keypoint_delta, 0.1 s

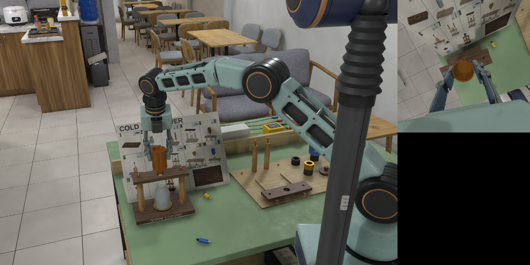R -149 565 1074, -4 97 24, 99 0 15, 51. Base. Camera 805, -1 41 91, 100 2 0

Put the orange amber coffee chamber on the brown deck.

R500506500508500501492500499 B500500500
